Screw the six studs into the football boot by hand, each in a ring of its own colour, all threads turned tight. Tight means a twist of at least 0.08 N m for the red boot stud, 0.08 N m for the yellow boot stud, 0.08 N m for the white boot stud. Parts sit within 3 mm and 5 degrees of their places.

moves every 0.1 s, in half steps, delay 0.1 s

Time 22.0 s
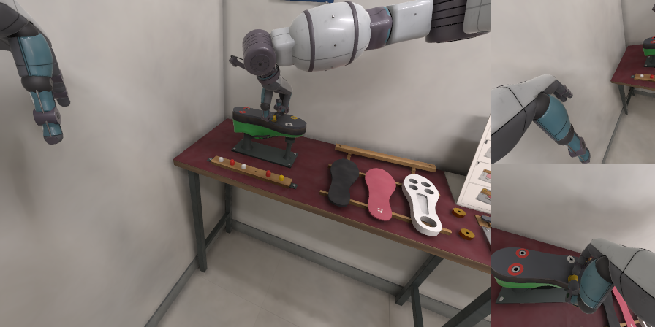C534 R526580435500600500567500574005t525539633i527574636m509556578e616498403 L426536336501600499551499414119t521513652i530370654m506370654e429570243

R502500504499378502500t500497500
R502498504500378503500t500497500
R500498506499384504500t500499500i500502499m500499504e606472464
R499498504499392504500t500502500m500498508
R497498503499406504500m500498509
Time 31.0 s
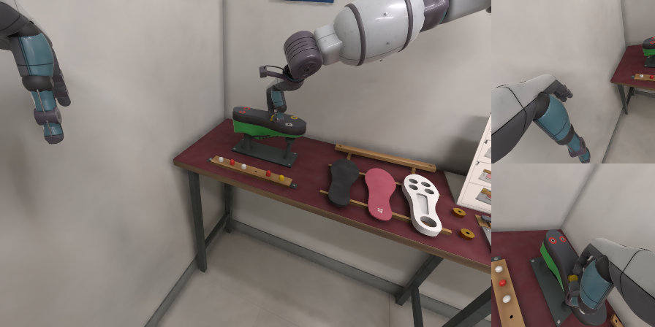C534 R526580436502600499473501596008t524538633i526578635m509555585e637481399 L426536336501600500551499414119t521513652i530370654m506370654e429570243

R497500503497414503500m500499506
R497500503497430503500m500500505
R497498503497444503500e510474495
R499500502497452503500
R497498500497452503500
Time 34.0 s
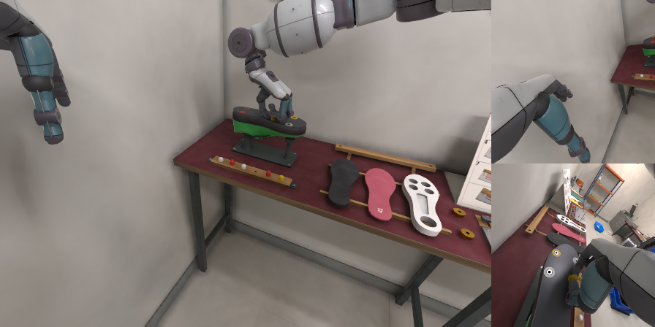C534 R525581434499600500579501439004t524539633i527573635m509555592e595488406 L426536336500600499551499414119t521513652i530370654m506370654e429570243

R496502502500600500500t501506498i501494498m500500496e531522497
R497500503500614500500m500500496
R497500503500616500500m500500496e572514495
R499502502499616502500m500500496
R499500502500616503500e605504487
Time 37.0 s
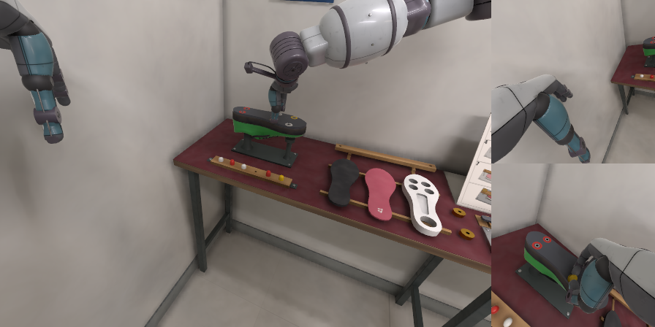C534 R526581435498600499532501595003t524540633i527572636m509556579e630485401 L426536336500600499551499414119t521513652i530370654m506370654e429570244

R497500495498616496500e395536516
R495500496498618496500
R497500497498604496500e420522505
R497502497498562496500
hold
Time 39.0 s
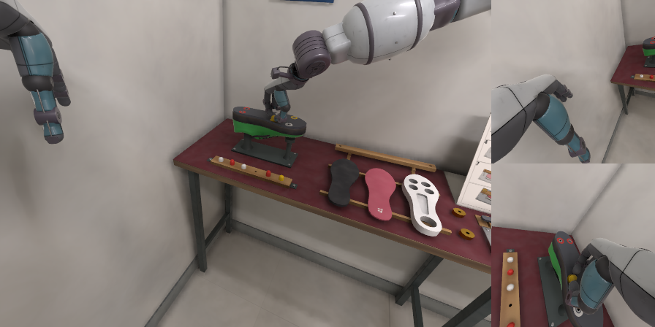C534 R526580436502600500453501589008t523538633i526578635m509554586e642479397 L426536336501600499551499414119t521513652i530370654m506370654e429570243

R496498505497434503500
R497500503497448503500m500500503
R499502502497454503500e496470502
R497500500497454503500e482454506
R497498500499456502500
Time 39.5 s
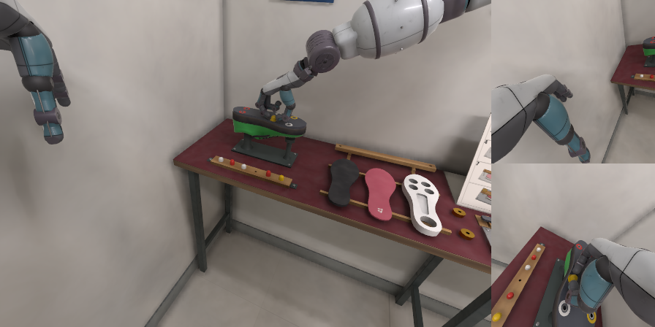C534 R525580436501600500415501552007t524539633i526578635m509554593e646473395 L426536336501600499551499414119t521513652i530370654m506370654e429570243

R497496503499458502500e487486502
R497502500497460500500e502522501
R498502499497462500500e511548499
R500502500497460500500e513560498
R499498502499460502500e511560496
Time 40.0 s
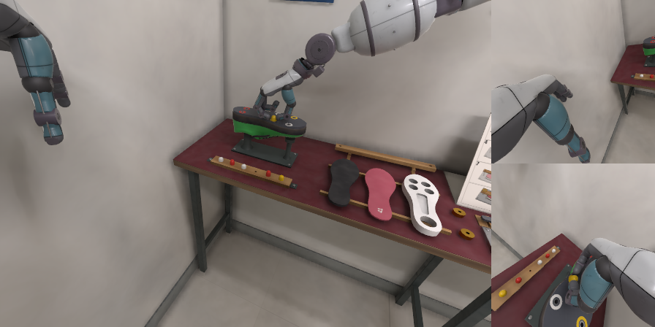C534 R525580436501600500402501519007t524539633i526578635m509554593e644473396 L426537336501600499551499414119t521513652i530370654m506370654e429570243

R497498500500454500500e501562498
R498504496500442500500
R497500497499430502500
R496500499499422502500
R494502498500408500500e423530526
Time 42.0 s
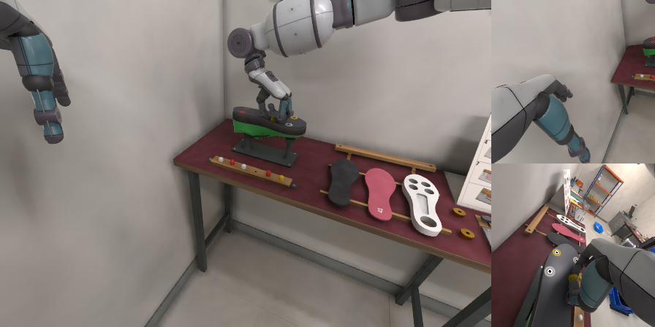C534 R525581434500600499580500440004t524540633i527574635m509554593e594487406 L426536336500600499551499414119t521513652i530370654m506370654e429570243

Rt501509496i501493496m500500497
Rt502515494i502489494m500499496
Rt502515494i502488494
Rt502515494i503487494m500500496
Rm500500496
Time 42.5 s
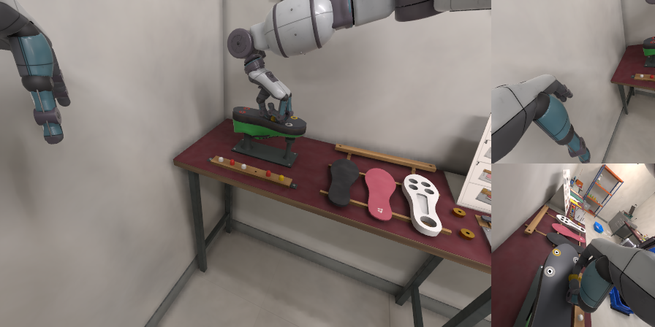C534 R525581434500600500580500439001t524542632i527573635m509553589e594487406 L426536336501600499551499414119t521513652i530370654m506370654e429570243

Rm500500496
Rm500500496
R502502501502510501500
R499502502502550501500m500500496e513508500
R499502502502590501500
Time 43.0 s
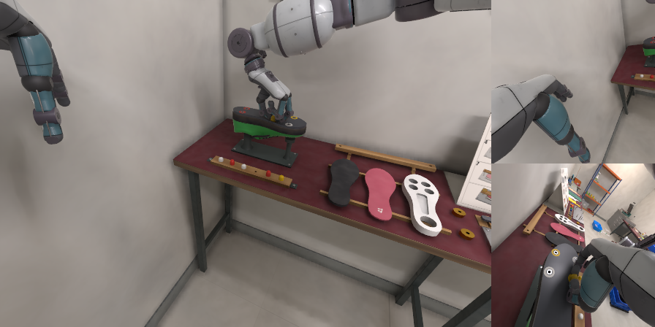C534 R524581434500600500576501435001t523542633i529573635m509553583e594487406 L426536336501600499551499414119t521513652i530370654m506370654e429570243

R497502503500612500500e547522497
R497502503500618500500m500501498
R499502502500618500500e585512493
R499502502500616503500
R500502500500616503500t504514493m500502499e615498485
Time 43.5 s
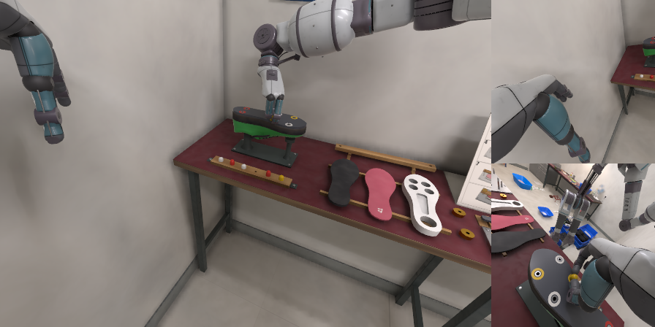C534 R524581435501600501487501401001t523542633i529573635m509554579e607492405 L426536336501600499551499414119t521513652i530370654m506370654e429570243

R500502500500618503500
R500502500502616501500e618484472
R503500500502610501500
R503500500502596504500e589472473
R501500498502580504500
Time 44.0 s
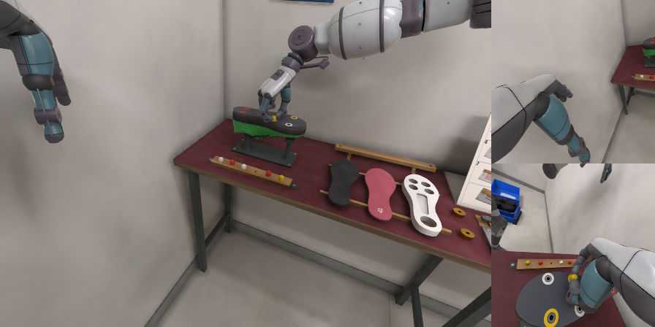C534 R524581436502600500410502457002t524541633i529572635m509556578e634489399 L426536336501600500551499414119t521513652i530370654m506370654e429570243

R501500498502572501500
R501500498502564501500e530460489
R501502498502554501500
R501502498502548501500
R501502498501546498500
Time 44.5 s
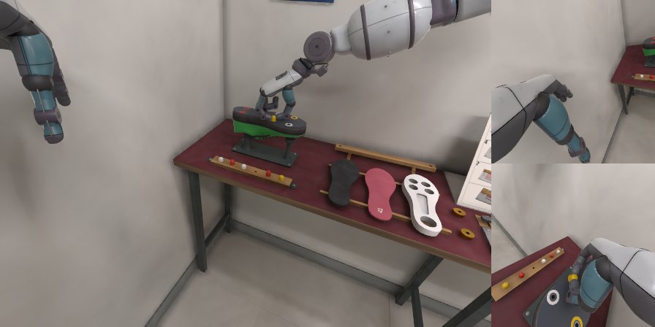C534 R525581437500600500401500513002t524542633i529572635m509556578e645480396 L426536336501600499551499414119t521513652i530370654m506370654e429570243

R501500498501546498500e508486496
R501502498501548498500e516514493
R501502498500550500500
R501500498501552498500
R501500498501554498500
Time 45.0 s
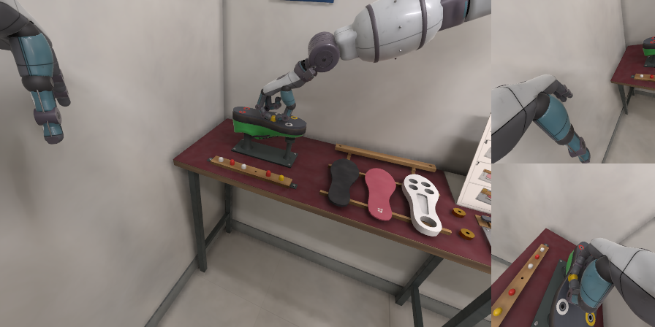C534 R525581436500600499415501553002t524542633i529572635m509556578e649479394 L426536336500600499551499414119t521513652i530370654m506370654e429570243

R501500498501560498500
R501500498503572500500
R501500498503582500500e467524514
R501500498501594498500t505515493
R500500497500606497500e419522531
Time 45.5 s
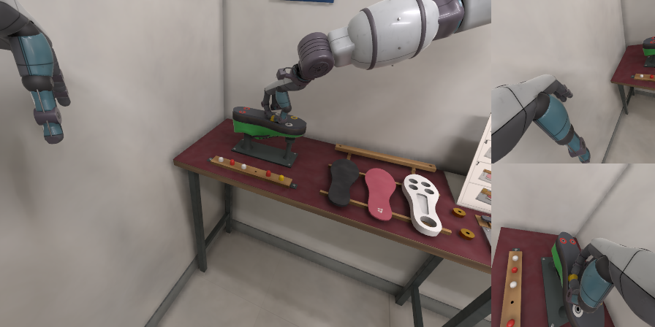C534 R526581436499600499461501592002t524542633i529572635m509556578e647486395 L426536336500600499551499414119t521513652i530370654m506370654e429570243

R498500496501614496500
R498500496503616497500e389528532
R498500496501616496500
R498500496501618496500e390536519
R497500497500618497500
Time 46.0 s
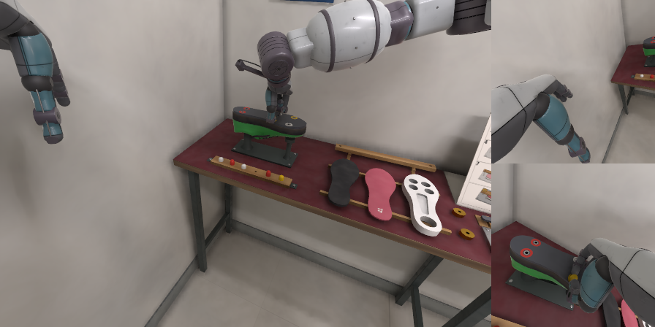C534 R526581435498600499557502582002t523542633i529572635m509556578e625493402 L426536336500600499551499414119t521513652i530370654m506370654e428570244

R495502496500618497500e402514511
R497502497498590496500e423490511
R496500502500544494500
R497502503498512496500
hold
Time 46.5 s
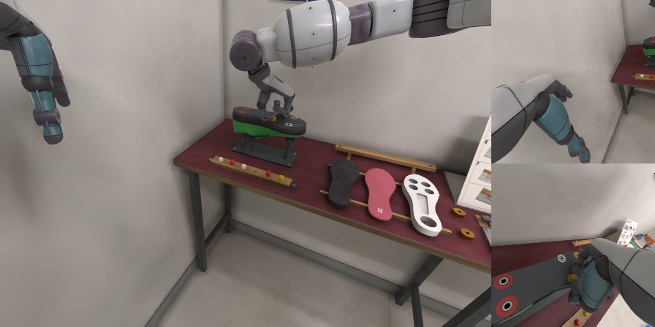C534 R526581434499600500597501525001t521542632i529572635m509556578e606496404 L426536336500600499551499414119t521513652i530370654m506370654e429570243

hold
Rt505507497i500494497e496492502
R500500503t499500500i500499500
Rt500499500i500501500e496486502
hold
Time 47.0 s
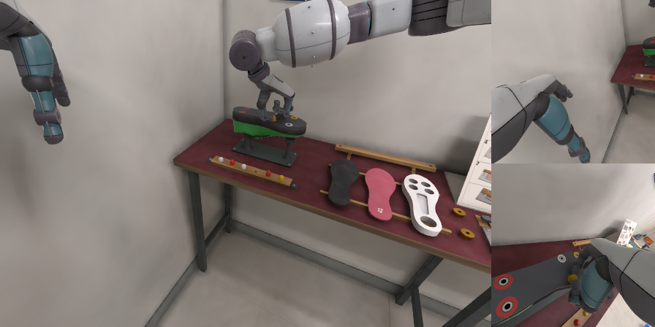C534 R526581434500600500597501525002t520542633i529572635m509556578e605495405 L426536336501600499551499414119t521513652i530370654m506370654e429570244

R499500502t501499500i500502500
Rt501498500i500502500
Rt502494501i500506500m500500502
Rt503491502i498508500m500499507
Rt503494501i497506500m500498509
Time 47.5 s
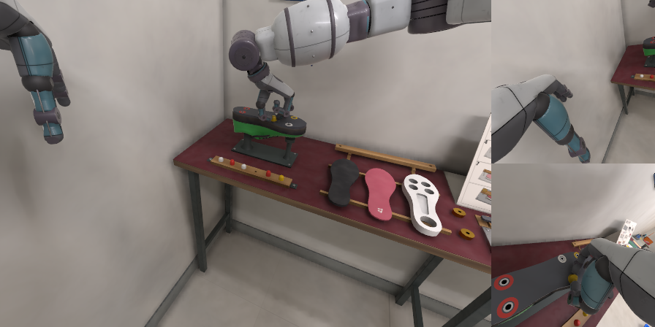C534 R526581434500600500597500525009t521537633i529577635m509556580e604494405 L426536336501600499551499414119t521513652i530370654m506370654e429570243

Rt502499500m500498509
Rm500500507
R500496500i499500500m499500505e499486502
R500492500t501501500e497480503
R498484499e500482503
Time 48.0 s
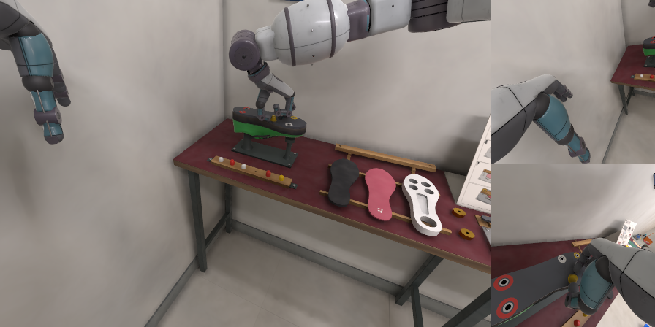C534 R526580434500600500597500525013t523534633i526582635m508554592e604493405 L426536336501600499551499414119t521513652i530370654m506370654e429570243

R490482487500484500500e502486501
R474476472500460500500e504478501
R453482453500436500500e499474502
R440500434500418500500e493478502
R432520429499406502500e492486501
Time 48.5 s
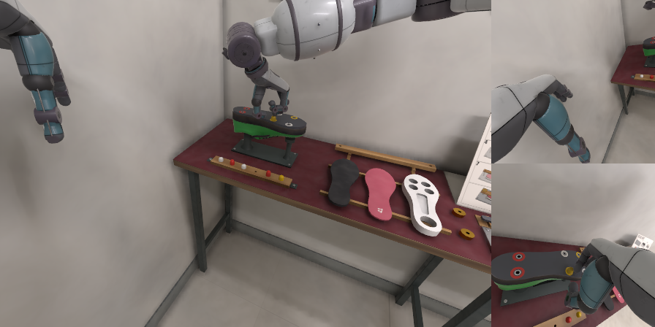C534 R519576427500600500584500555012t524535633i526582635m508554592e604487405 L426536336500600499551499414119t521513652i530370654m506370654e429570244

R433538433499404502500e494494500
R446558449499410502500e508518499
R466572469499418502500
R482568487500432503500
R493558496500446503500
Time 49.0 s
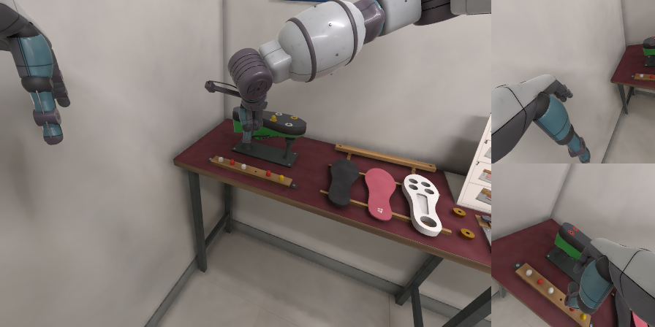C534 R506589414501600499520500598012t524535633i526582635m508554592e604488406 L426536336501600499551499414119t521513652i530370654m506370654e429570243

R499560502500466503500e519518496
R500574503499484502500e504530495
R500578503499494502500e493538496
R500570503e491538495
R502544504500500503500e495524496
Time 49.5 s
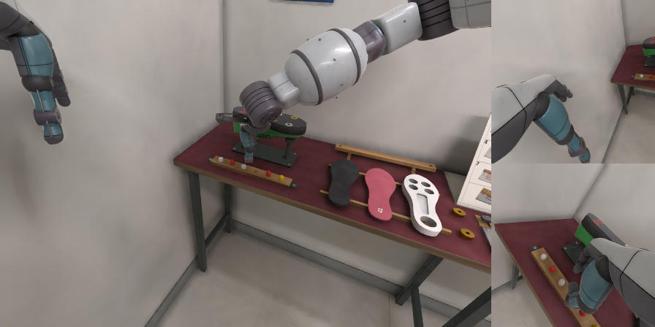C534 R505606414501600499498501600012t524535633i526582635m508554592e606495405 L426537336501600499551499414119t521513652i530370654m506370654e429570243

R502518504
hold
hold
hold
hold
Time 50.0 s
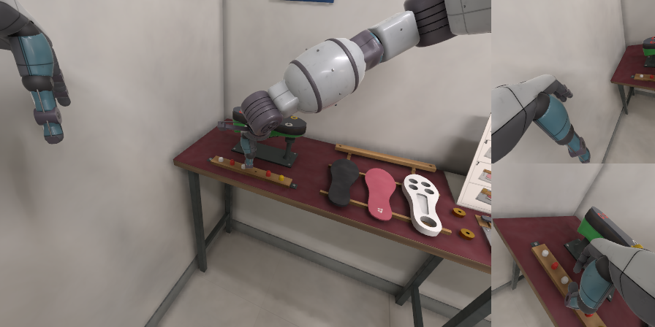C534 R505610415500600499498501600012t524535633i526582635m508554592e605498404 L426536336500600499551499414119t521513652i530370654m506370654e429570243

R500500500
hold
hold
R496506499
R490518499
R488526498
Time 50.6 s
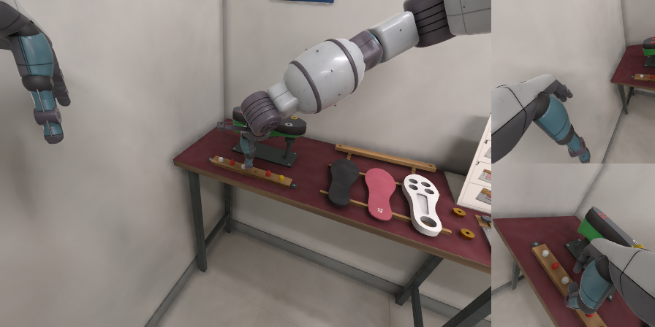C534 R505611414500600499498501600012t524535633i526582635m508554592e605498404 L426536336500600499551499414119t521513652i530370654m506370654e429570243

R488530498
R493526499
R498522499
R500512500e492502501
hold
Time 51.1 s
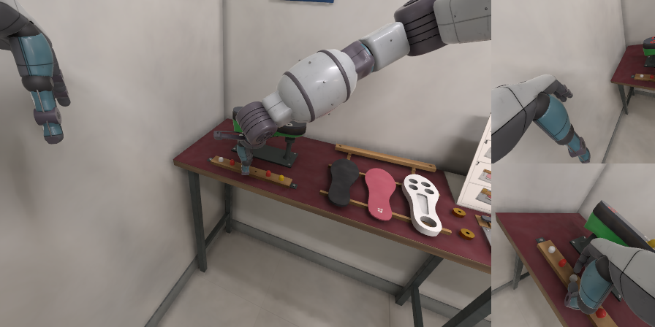C534 R503617414500600499498501600012t524535633i526582635m508554592e602503403 L426536336500600499551499414119t521513652i530370654m506370654e429570243

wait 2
Rt500501500i500498501
Rt500504500i500495501
hold
Ri501495500
Rt500502500i501495500
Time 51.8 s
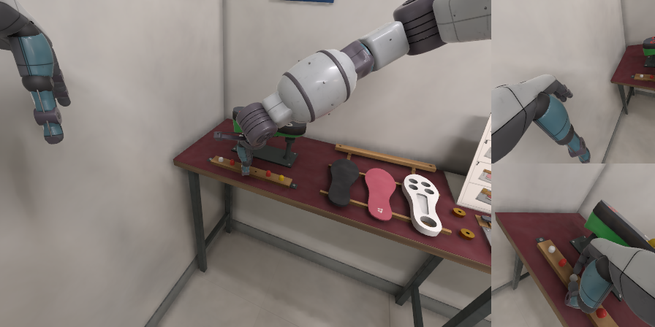C534 R503617414500600500498500600008t524538634i526578635m508554592e601502404 L426536336500600499551499414119t521513652i530370654m506370654e429570243

Ri501495500
Rt500503500i500498501
Rt500499499i499500500
Rt500501498i500498499m500500499
Rt501503498i501496498m501500496
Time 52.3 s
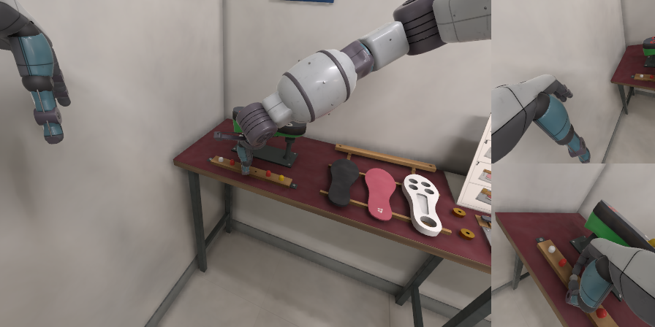C534 R503617414500600500498500600004t524540634i527574635m508554592e601503404 L426536336501600499551499414119t521513652i530370654m506370654e429570243

Rt501505498i501495498
Rm500500496
Ri500495499m500500496
Rt500504499m500500496
Ri501495498m500500496
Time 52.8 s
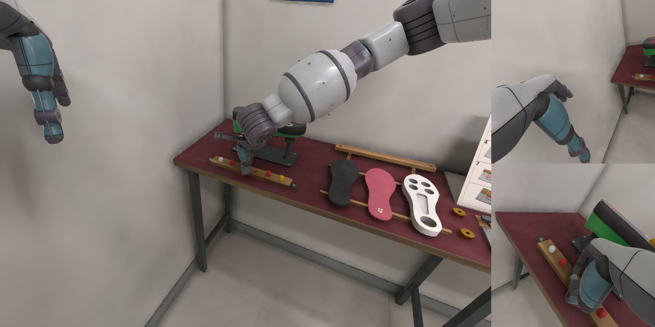C534 R503617414500600499498501600002t525541632i527573635m509554587e601503404 L426536336500600499551499414119t521513652i530370654m506370654e429570244

R500500500m500500496
R500494500
R498488499m500500497
R498482499
R500476500500496500500m500501498
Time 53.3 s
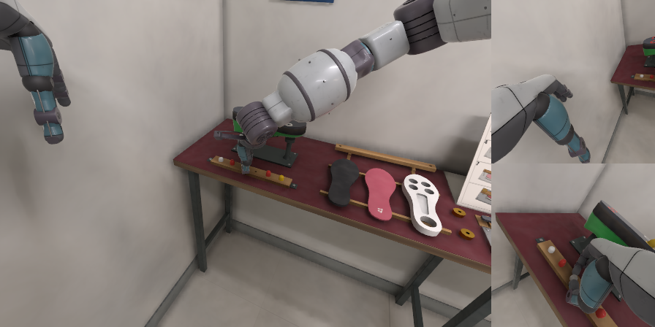C534 R503616414500600499498501600002t524541633i527573635m509554581e602502404 L426536336501600499551499414119t521513652i530370654m506370654e429570244

R502462501500480500500t501505498i501494498
R502448501500460500500e543448505
R502438501500432500500e563430503
R502436501498410499500e577420499
R506438500497400500500e578416495
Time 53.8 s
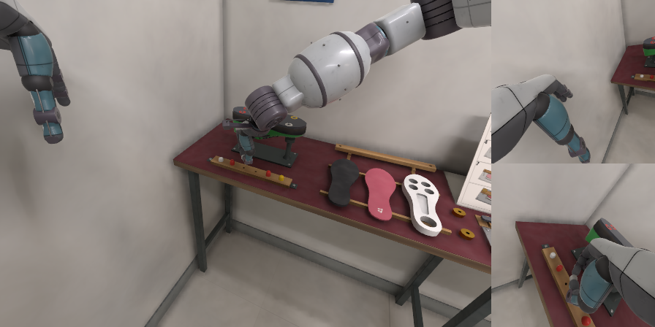C534 R502605414500600500471500596003t524541633i527572635m509555579e610492405 L426536336501600500551499414119t521513652i530370654m506370654e429570243

R506438502496402502500e562408492
R506444502496414502500e535406493
R505452504496426502500e500398494
R507462504497436500500e473394495
R506470505499454502500e465410494
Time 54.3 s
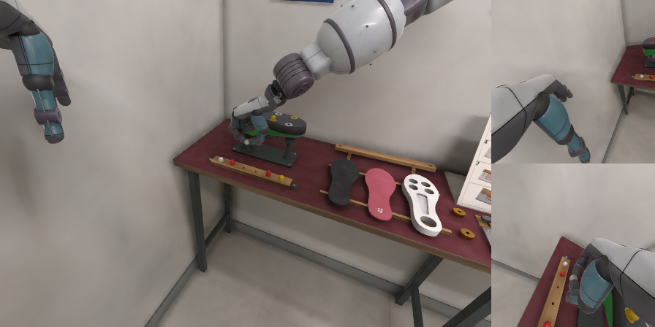C534 R504591414501600500411501546003t524541633i527572635m509555579e621469403 L426536336501600499551499414119t521513652i530370654m506370654e429570243

R506482505497472500500e464434496
R506492502497480500500e469452497
R505490504498482499500e474462497
R505488504498482499500e485474496
R503488503498482499500e497488497
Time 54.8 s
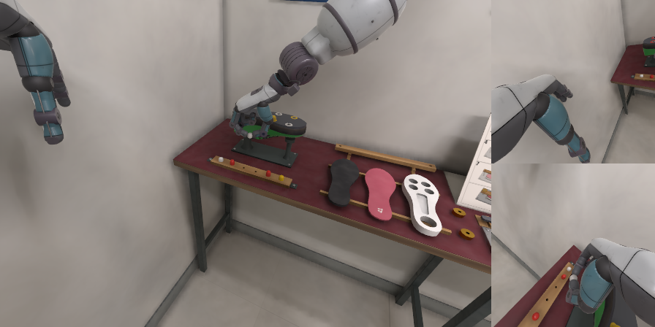C534 R506586415501600500402500519003t524541633i527572635m509555579e615454402 L426536336500600499551499414119t521513652i530370654m506370654e429570243

R506492500500482500500e508502499
R503492500500482500500e528524500
R503490500500482500500e551550501
R506490500497482500500e557562501
R509492502497482500500e551560499
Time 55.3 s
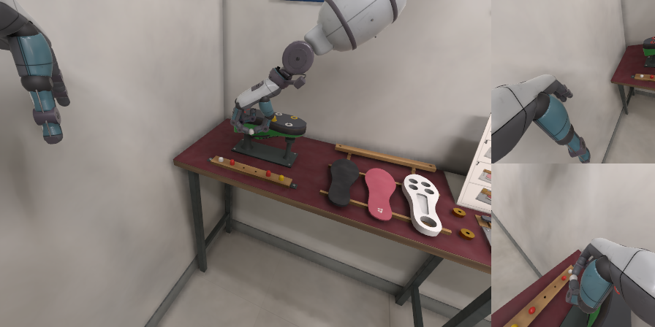C534 R506583416501600501400501504003t524541633i527572635m509555579e619457402 L426536336501600500551499414119t521513652i530370654m506370654e429570243

R509482505500472500500e554570495
R515478507500458500500e550576493
R523480507499450502500e536568494
R522474511499446502500e518548497
R530476515500434500500e497538503
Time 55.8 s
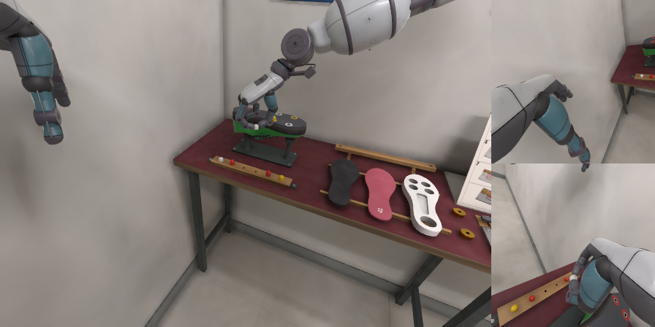C534 R510579417501600501403501474003t524541633i527572635m509555579e631473401 L426536336501600499551499414119t521513652i530370654m506370654e429570243

R540478518498418499500e478532508
R547478524498406499500e461520512
R551480527498402499500e446510515
R552494525497406497500e440508515
R547494524500412497500e442500513
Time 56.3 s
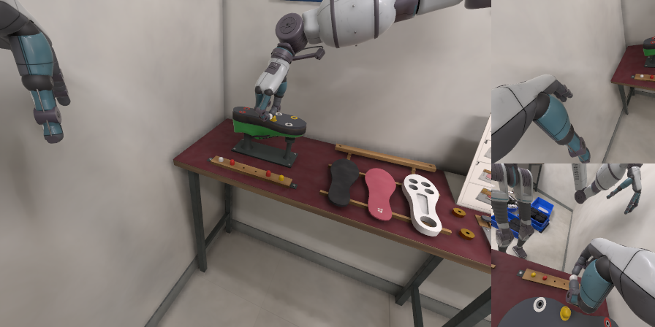C534 R520573422499600501445500417003t524541633i527572635m509555579e627480402 L426536336500600499551499414119t521513652i530370654m506370654e429570244

R541502519501426496500e450498510
R532506514501444496500e459498508
R528510513500464494500
R527516512501480496500
R519516508501492496500
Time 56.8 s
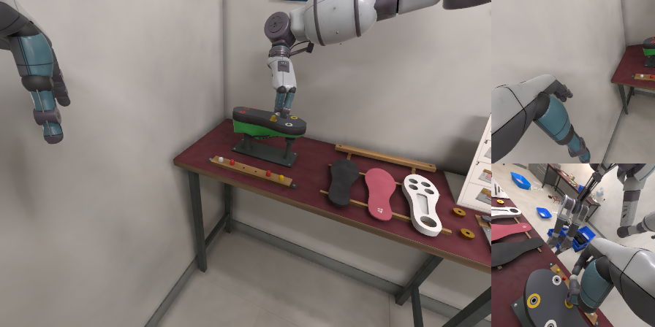C534 R530573427498600500499500400003t524541633i527572635m509555579e618481404 L426536336500600499551499414119t521513652i530370654m506370654e429570244

hold
hold
hold
hold
hold
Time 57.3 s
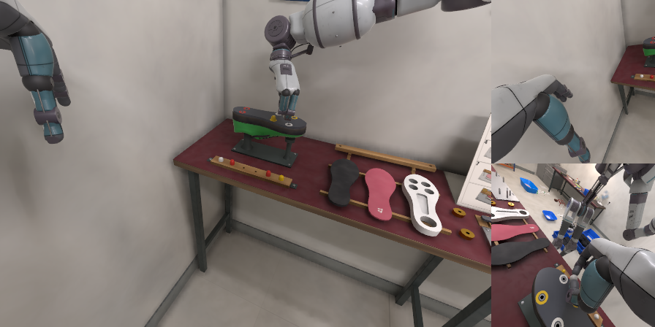C534 R533575428500600500503500400003t524541633i527572635m509555579e617481404 L426536336500600499551499414119t521513652i530370654m506370654e429570244

hold
R511510499
R521516497
R521520497
R511516499
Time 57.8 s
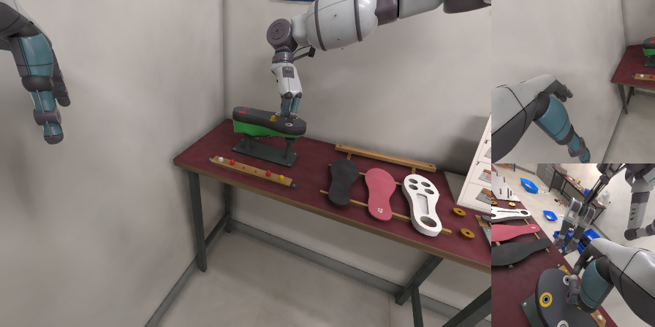C534 R535577427500600500503500400003t524541633i527572635m509555579e619482404 L426536336501600499551499414119t521513652i530370654m506370654e429570243

hold
R500504500
hold
hold
hold
R502508501
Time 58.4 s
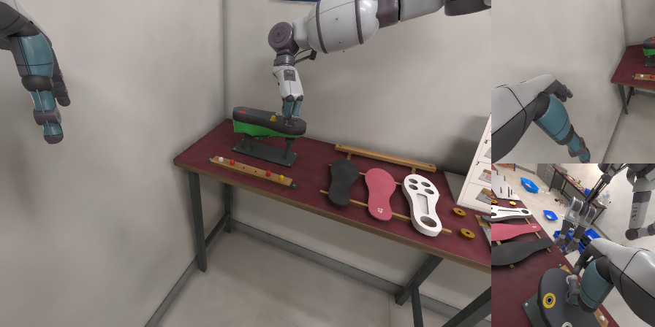C534 R536579427500600500503500400003t524541633i527572635m509555579e620483404 L426536336501600499551499414119t521513652i530370654m506370654e429570244

R500512500
R500512500
hold
hold
R500504500
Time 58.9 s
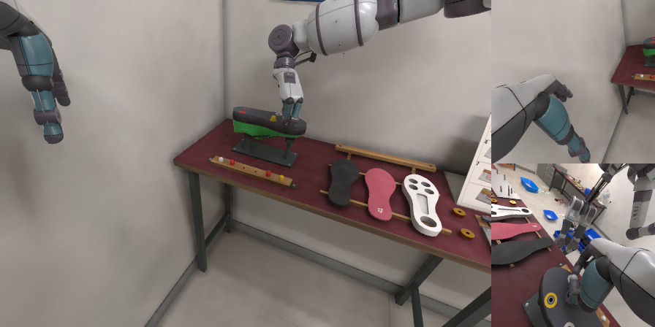C534 R536580427500600501503501400002t524541632i527573635m509555579e620484404 L426536336500600499551499414119t521513652i530370654m506370654e429570244

hold
hold
R499502502500546500500e536496491
R497502503500594500500
R502502504502620501500e608496471
R502502504502622501500
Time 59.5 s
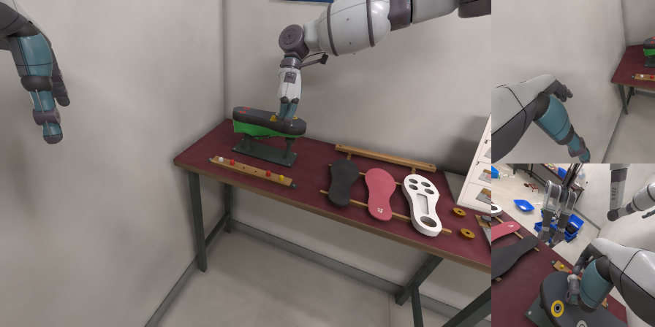C534 R536581428501600501462501407003t525541632i527572635m509555579e627484402 L426536336501600500551499414119t521513652i530370654m506370654e429570243

R502502504500616503500e609484461
R502502504500608503500
R503502503500592503500e575474467
R502500501500574503500
R502502501500560503500
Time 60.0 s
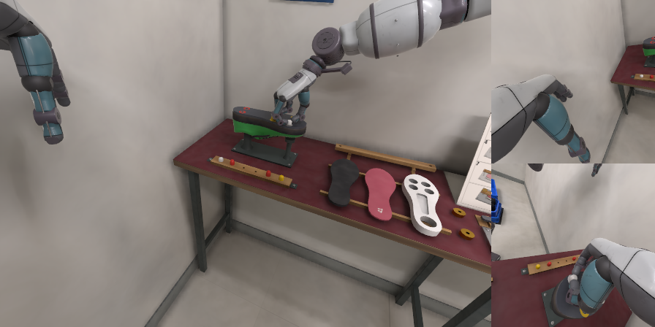C534 R537580429502600500403502474003t524541632i527572635m509555579e650479394 L426536336501600499551499414119t521513652i530370654m506370654e429570244

R502502501500556503500e523466485
R502502501502554501500
R502502501502550501500
R503504500502544501500e511484493
R503502500502542501500e519508490
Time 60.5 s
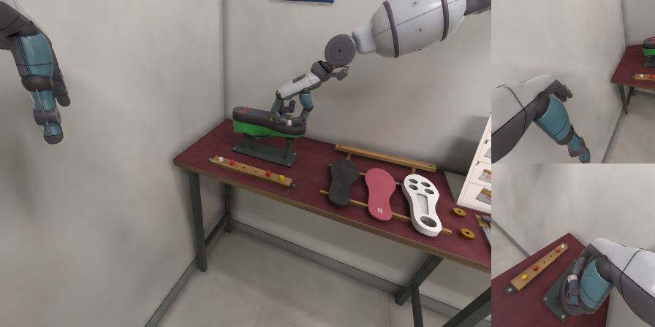C534 R537580429501600500402501521003t524540632i527572635m509555579e655470391 L426536336501600499551499414119t521513652i530370654m506370654e429570243

R502502501500542500500
R503502503501542498500t502505499m500501499
R503502503501546498500
R503502500503554500500
R504502501503560500500
